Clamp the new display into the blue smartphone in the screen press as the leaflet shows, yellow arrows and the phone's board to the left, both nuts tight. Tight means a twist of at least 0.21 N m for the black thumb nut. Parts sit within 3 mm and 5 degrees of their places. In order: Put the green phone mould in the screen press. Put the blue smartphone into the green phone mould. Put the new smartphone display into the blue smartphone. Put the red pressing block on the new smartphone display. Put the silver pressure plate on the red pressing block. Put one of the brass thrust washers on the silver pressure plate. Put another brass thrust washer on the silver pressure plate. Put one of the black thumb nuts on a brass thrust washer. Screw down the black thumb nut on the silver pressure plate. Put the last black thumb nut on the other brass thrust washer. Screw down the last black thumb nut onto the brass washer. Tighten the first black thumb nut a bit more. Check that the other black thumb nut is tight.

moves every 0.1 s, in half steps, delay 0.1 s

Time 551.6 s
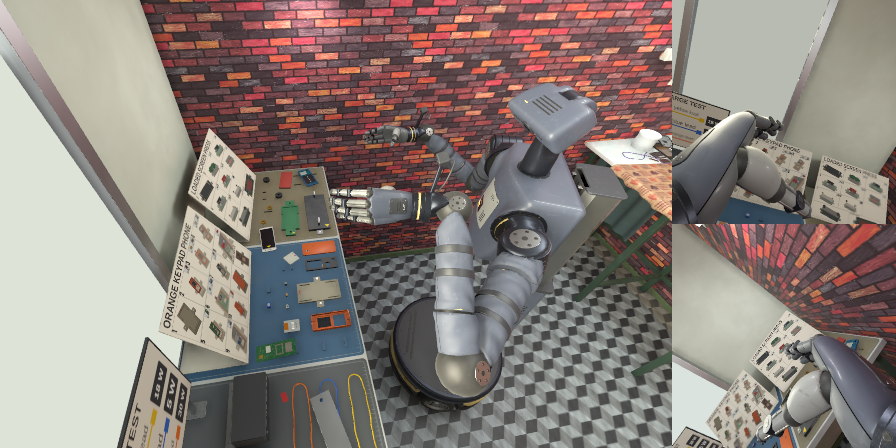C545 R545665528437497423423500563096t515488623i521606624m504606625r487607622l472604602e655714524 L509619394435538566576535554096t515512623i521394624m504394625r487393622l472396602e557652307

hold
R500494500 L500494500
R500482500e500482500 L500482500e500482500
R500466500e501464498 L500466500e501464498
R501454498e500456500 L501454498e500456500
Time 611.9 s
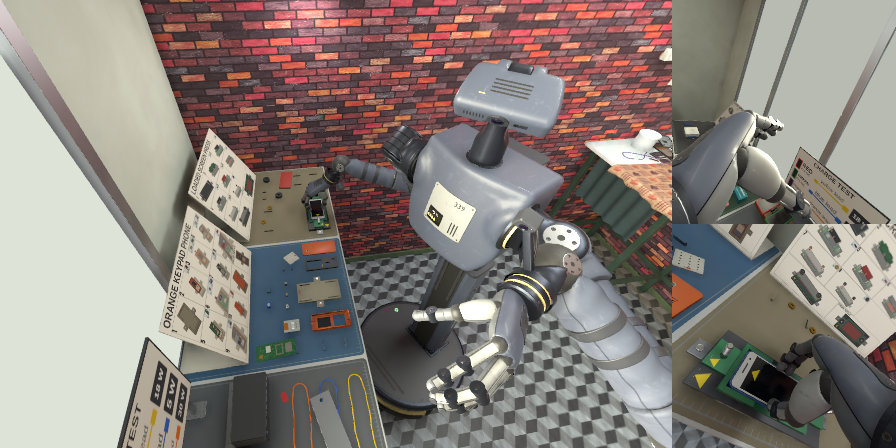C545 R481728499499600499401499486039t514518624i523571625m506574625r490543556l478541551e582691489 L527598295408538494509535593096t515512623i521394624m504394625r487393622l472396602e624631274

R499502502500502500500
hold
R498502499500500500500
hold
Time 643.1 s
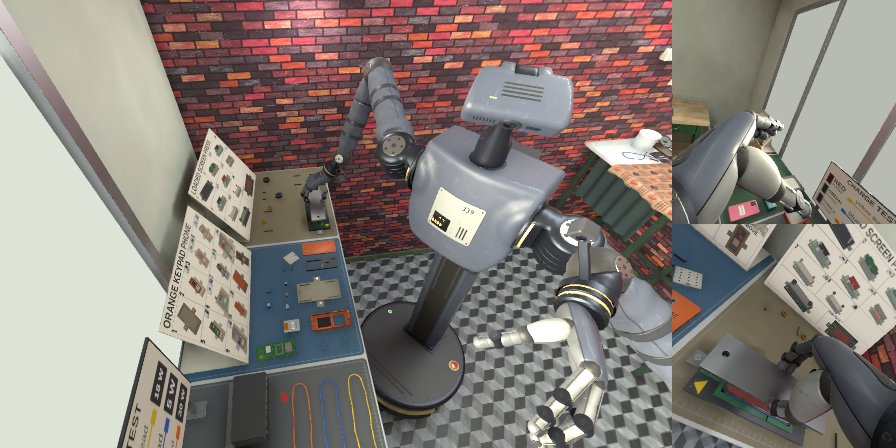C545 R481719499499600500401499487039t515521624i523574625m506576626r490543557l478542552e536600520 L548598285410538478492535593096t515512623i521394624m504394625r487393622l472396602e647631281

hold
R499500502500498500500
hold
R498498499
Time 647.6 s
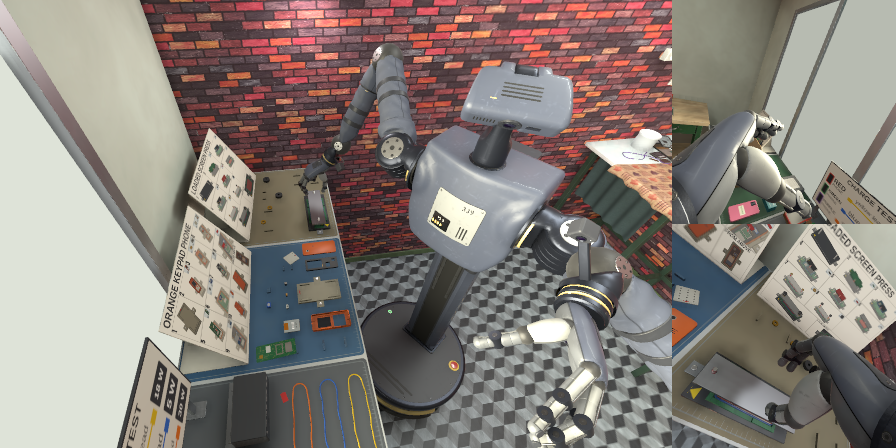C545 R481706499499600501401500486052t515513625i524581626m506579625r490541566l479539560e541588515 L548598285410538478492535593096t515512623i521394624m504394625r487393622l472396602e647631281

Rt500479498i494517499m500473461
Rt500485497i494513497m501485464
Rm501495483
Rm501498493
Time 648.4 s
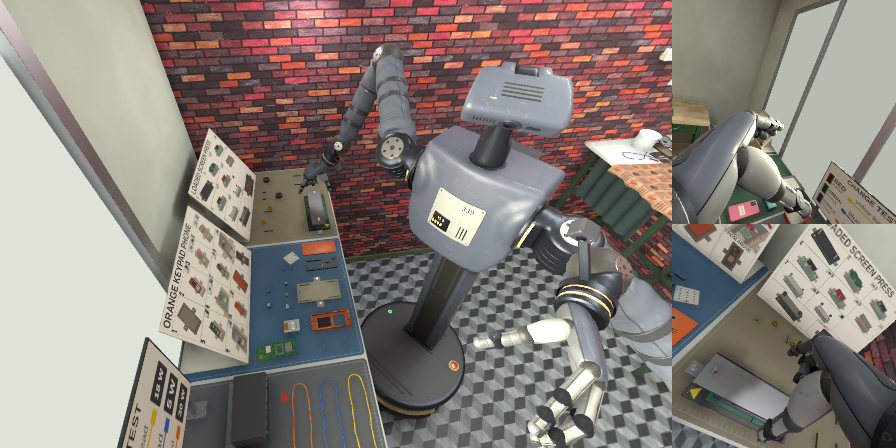C545 R481706499499600501401500486072t515488623i515606624m506544574r490541566l479539560e541588515 L548598285410538478492535593096t515512623i521394624m504394625r487393622l472396602e647631281

B500500497
B500500487
B500500470
R501500503 L497500501 B500500454
L496500503 B500500442
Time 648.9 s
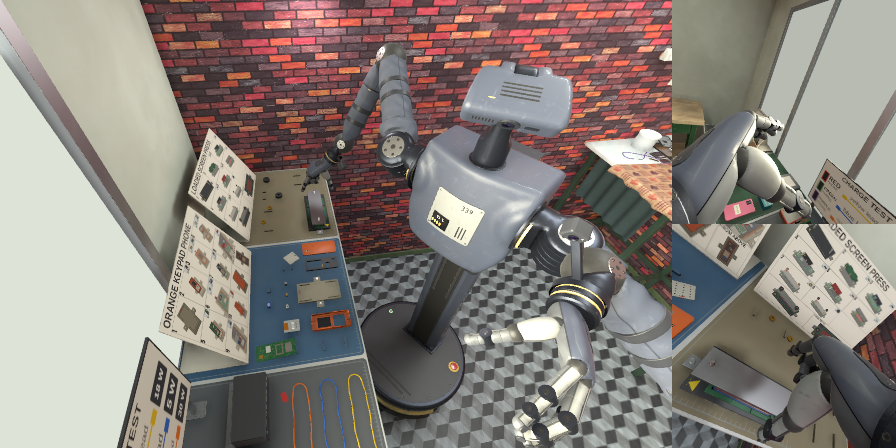C545 R486706506500600501400500493072t515488623i515606624m506544574r490541566l479539560e550588519 L541598288409538484498535594096t515512623i521394624m504394625r487393622l472396602e636631278

R501502503 B500500436
B500500435
R502500501 B500500440
L500500500 B500500449
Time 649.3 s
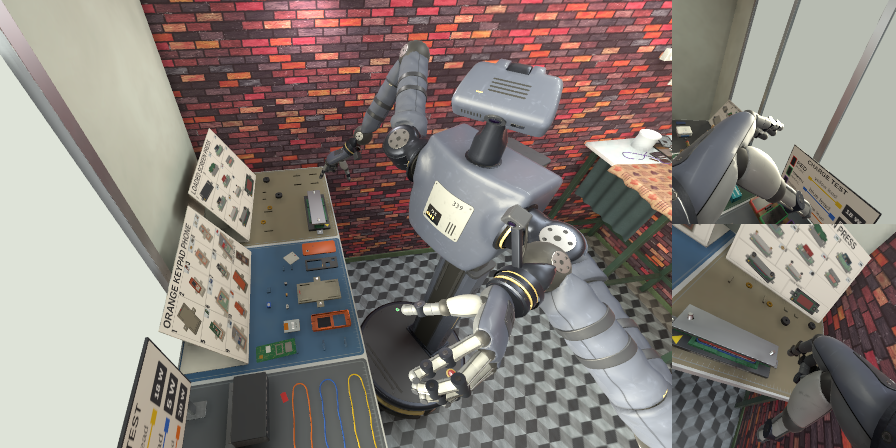C545 R504706523500600501400500510072t515488623i515606624m506544574r490541566l479539560e567589525 L520598299408538499514535593096t515512623i521394624m504394625r487393622l472396602e615632273

B500500462
L501500498 B500500478
R498498499
R497498496 L504500497
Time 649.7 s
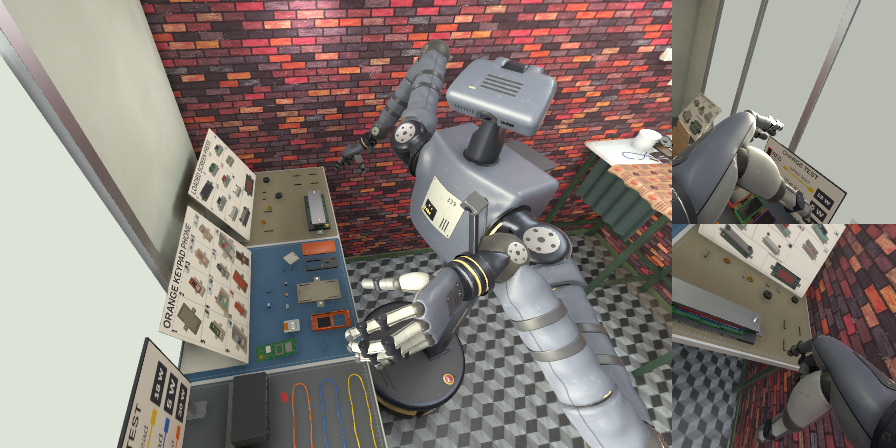C545 R518706534500600501402500522072t515488622i515606624m506544574r490541566l479539560e581589527 L507598309408538511525535590096t515512623i521394624m504394625r487393622l472396602e598632271

hold
hold
hold
hold
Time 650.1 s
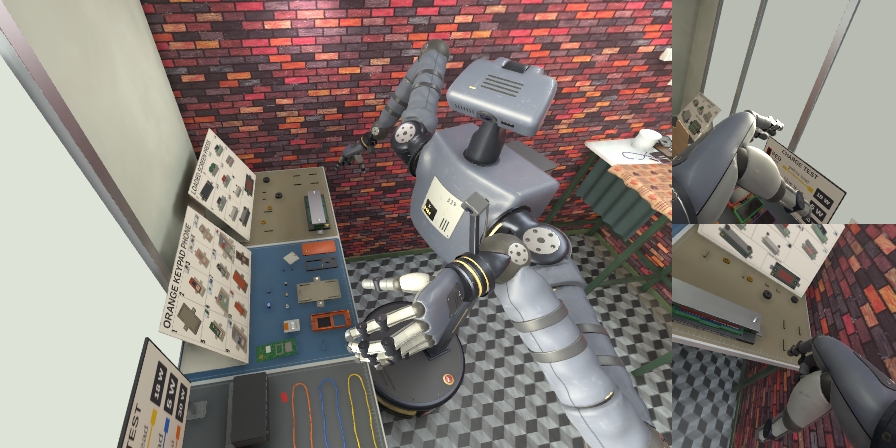C545 R518706533500600501402499522072t515488622i515606624m506544574r490541566l479539560e580588527 L507598309408538511525535590096t515512623i521394624m504394625r487393622l472396602e599631271

hold
hold
hold
hold
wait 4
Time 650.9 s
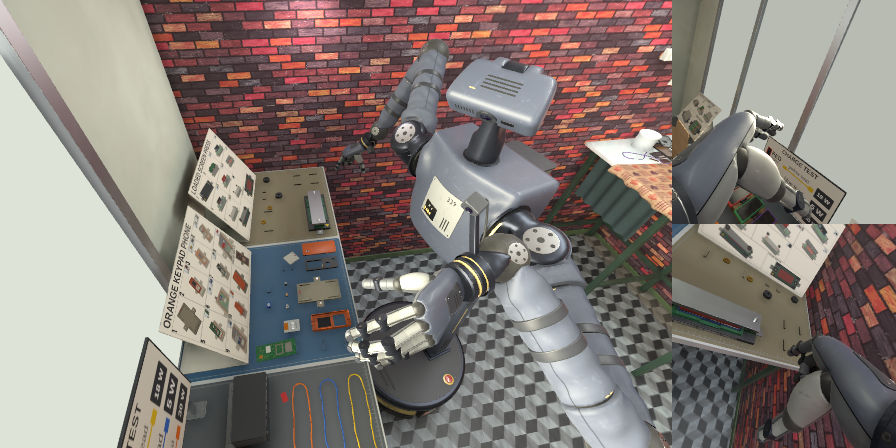C545 R518706533500600501402500521072t515488622i515606624m506544574r490541566l479539560e580588527 L507598309408538511525535590096t515512623i521394624m504394625r487393622l472396602e599631271

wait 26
R496500500
R487498500501498503500
R469494500504494506500
R450492498507490508500
R432490494510488511500
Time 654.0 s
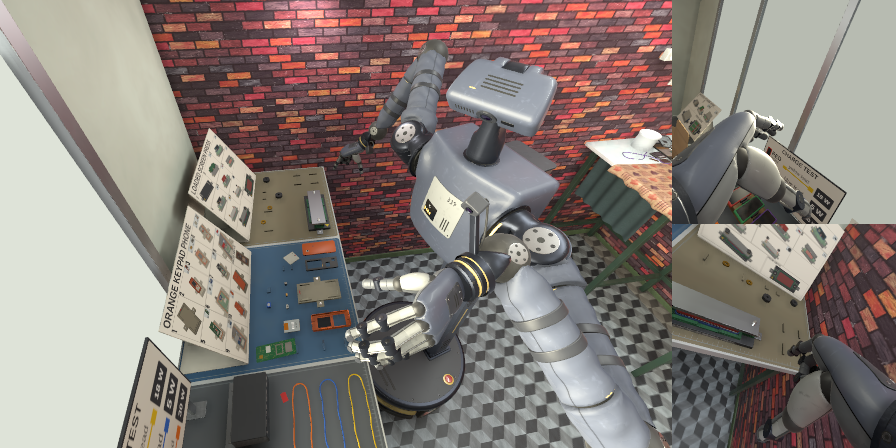C545 R514705533497600502402497519072t515488622i515606624m506544574r490541566l479539560e579589528 L507598309408538511525535590096t515512623i521394624m504394625r487393622l472396602e599631271

R412486489510486516500
R398484482511482519500e440514518
R386482469511482523500e430518520
R373478454511482528500e427526518
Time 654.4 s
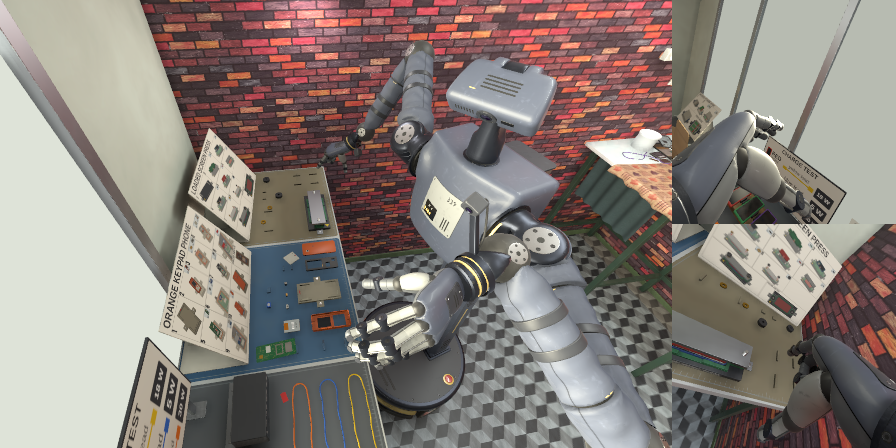C545 R495702531486599509401485507072t515488622i515606624m506544574r490541566l479539560e567591532 L507598309408538511525535590096t515512623i521394624m504394625r487393622l472396602e599631271

R366474437510482529500e421534515
R364472423507482532500e418542514
R366470411502486537500e414552512
R369466399498490537500e412562507
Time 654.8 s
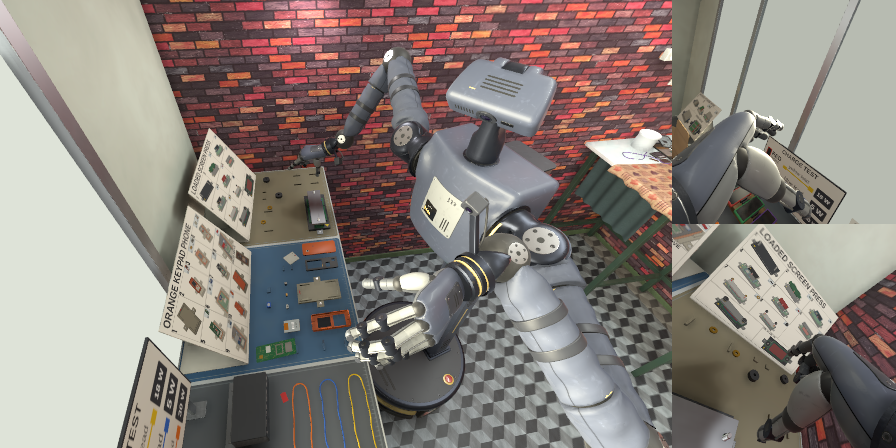C545 R465697517464592511407464492072t515488622i515606624m506544574r490541566l479539560e550598535 L507598309408538511525535590096t515512623i521394624m504394625r487393622l472396602e599632271

R378462390493494537500e417570502
R390458387489500537500e419576494
R404456391485506535500e424582488
R418458403481512531500e432594480
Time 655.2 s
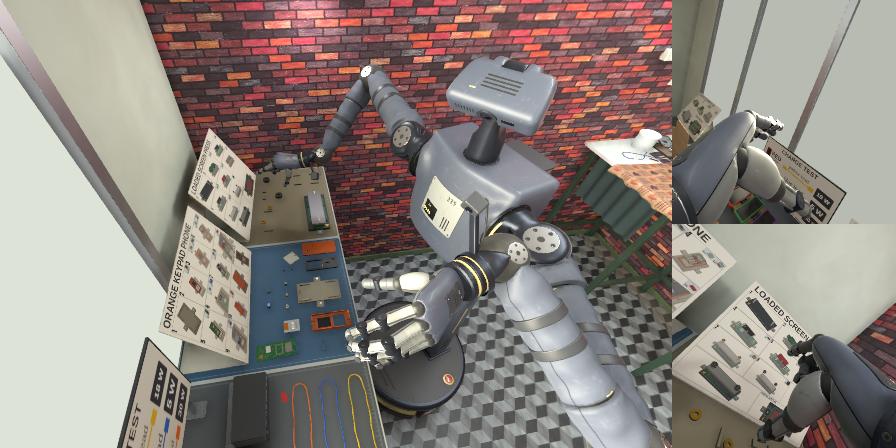C545 R437688493439579505421440491072t515488622i515606624m506544574r490541566l479539560e531613535 L507598309408538511525535590096t515512623i521394624m504394625r487393622l472396602e599631271

R432460416478520527500e439598475
R447466435474526521500e450602469
R460474454472530516500e461602466
R472488475470536508500e474604463
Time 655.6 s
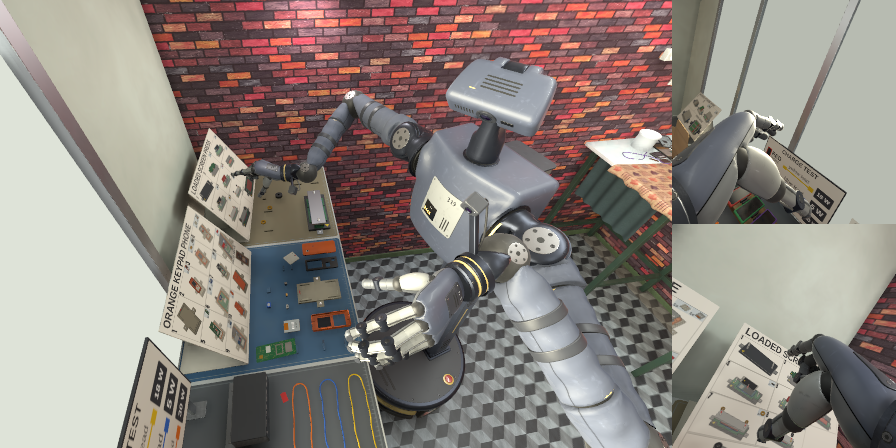C545 R421679474426567503434426513072t515488622i515606624m506544574r490541566l479539560e518634530 L507598309408538511525535590096t515512623i521394624m504394625r487393622l472396602e599631271

R483496489470540501500e482600460
R496514505470540492500e493596459
R505526518470540488500e503592457
R515538525473540482500e509584458
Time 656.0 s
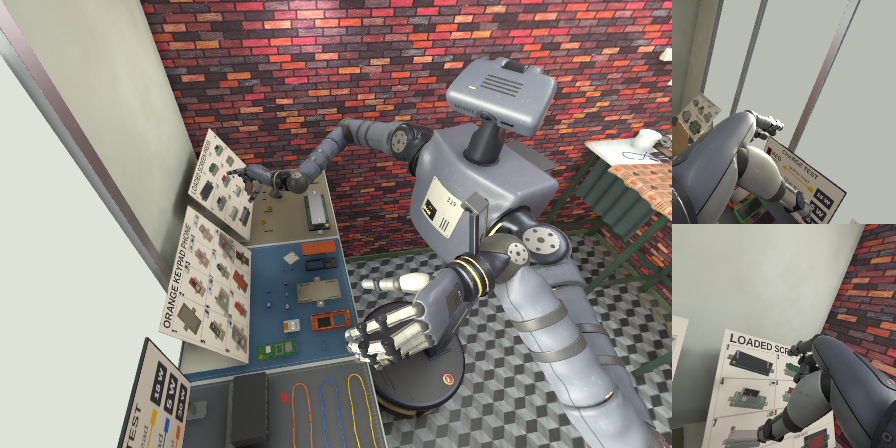C545 R417679472427568509443433547072t515488622i515606624m506544574r490541566l479539560e514656521 L507598309408538511525535590096t515512623i521394624m504394625r487393622l472396602e599631271

R522546528475538479500e514578458
R528552529476536477500e517570460
R535554528476532475500e521562461
R537552525480528477500e522552464
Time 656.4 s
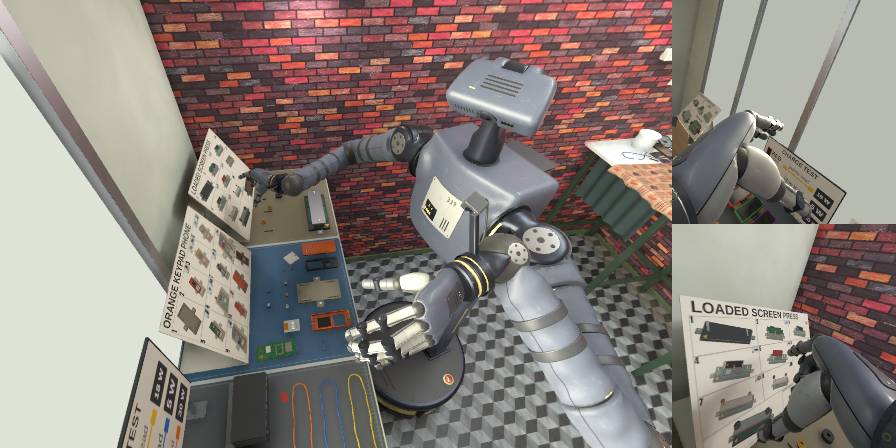C545 R424691479445583513453457577072t515488622i515606624m506544574r490541566l479539560e518676510 L507598309408538511525535590096t515512623i521394624m504394625r487393622l472396602e599631271

R537550520482524478500e520544468
R534544517485520480500e518536473
R530536512488516483500e515528478
R522526509491512487500e511518486
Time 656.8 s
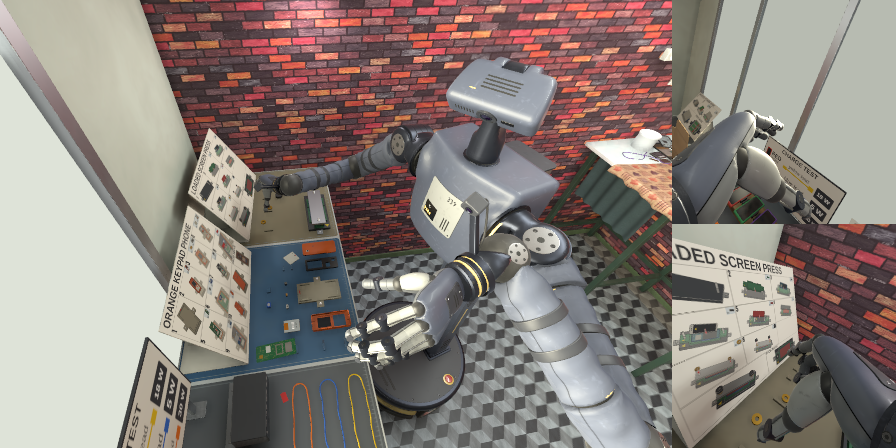C545 R432702483461592509462475589072t515488622i515606624m506544574r490541566l479539560e523685504 L507598309408538511525535590096t515512623i521394624m504394625r487393622l472396602e599631271

R514516507495506493500e507510490
R505506503499502497500
hold
hold
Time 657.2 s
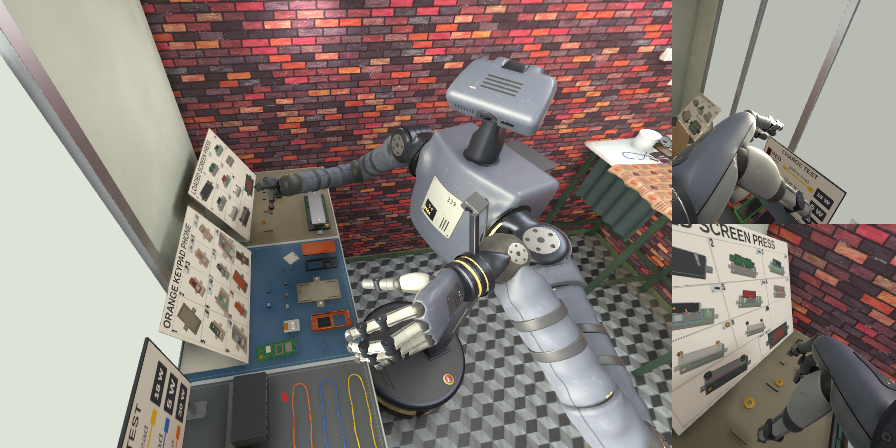C545 R435705484466594507464480591072t515488622i515606624m506544574r490541566l479539560e524686503 L507598309408538511525535590096t515512623i521394624m504394625r487393622l472396602e599631271

hold
hold
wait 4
R500516500t500506502i500493502
R502532501t500516501i500484501
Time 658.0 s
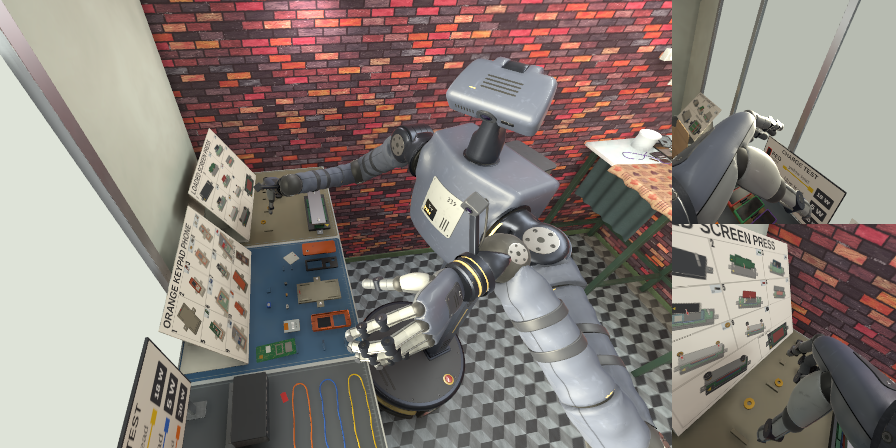C545 R435706484466594508464480591070t515489623i515604624m506544574r490541566l479539560e524686503 L507598309408538511525535590096t515512623i521394624m504394625r487393622l472396602e599631271

R502544501t500517497i500484498
R501550498t500513494i500488493
R501544498500502500500t501511488i501488483
R500528500t501510486i501489486
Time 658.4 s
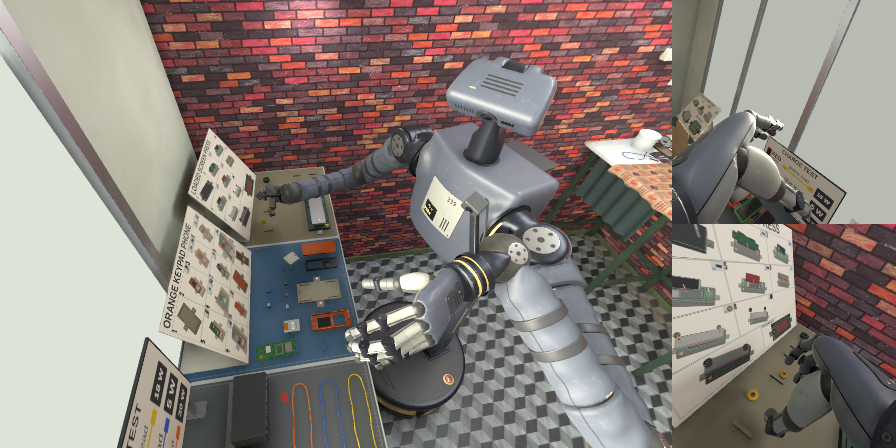C545 R435715484466594508464480591042t515507619i515585620m506544574r490541566l479539560e527688502 L507598309408538511525535590096t515512623i521394624m504394625r487393622l472396602e599631271

R500514500t501512489i501490491
Rt500504496i500501500
Rt500505497i500497498m500500499r500500498l500500499
Rt500502499i500498499m500500501r500499500l501500500
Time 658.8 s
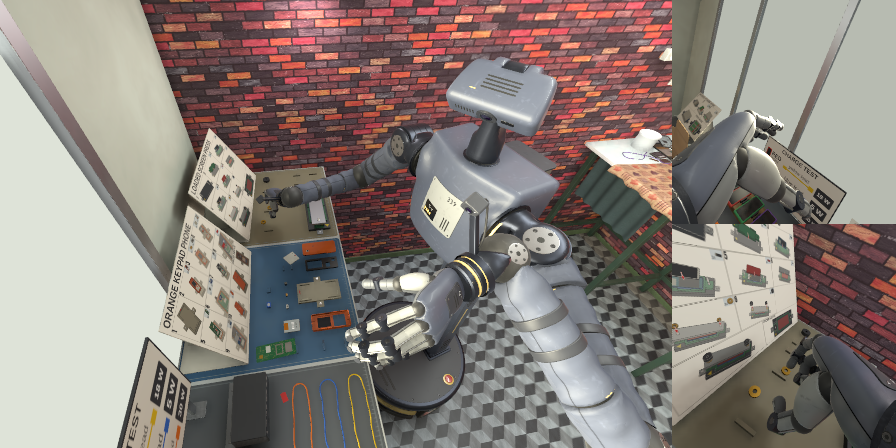C545 R435718484466594508465480591026t516519608i516576609m506544574r490541566l479539560e528689501 L507598309408538511525535590096t515512623i521394624m504394625r487393622l472396602e599631271

Rt500505498i501492497m500500499r500500499l500500499
Rt501508498i502490497m500500497r500500497l500500497
Rt501501501i500499501m500500501r500500501l500500501
R497504501499500497500t501500500i500500501m500500501r500500501l500500501
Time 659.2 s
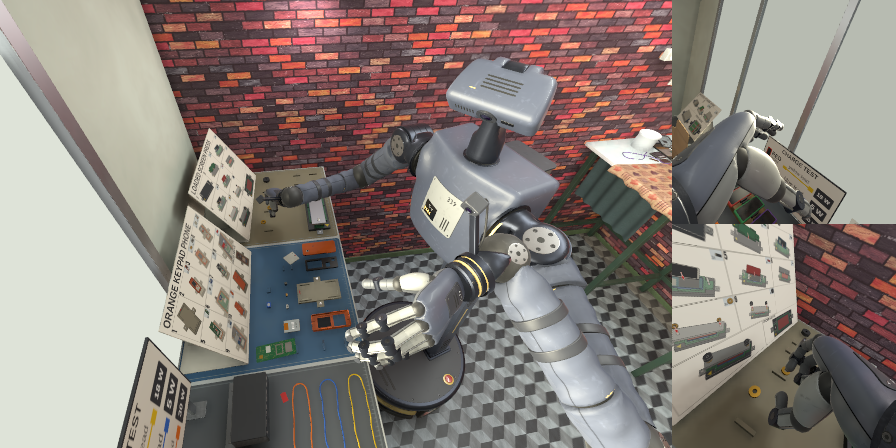C545 R435718484466594508465480591014t517526605i518567606m506544572r490540564l478539558e528689501 L507598309408538511525535590096t515512623i521394624m504394625r487393622l472396602e599631271

R492512503498500490500t500497501i499504502m500500502r500500502
R486520502494500484500
R479524501494498480500
R476530504494498475500e460490485
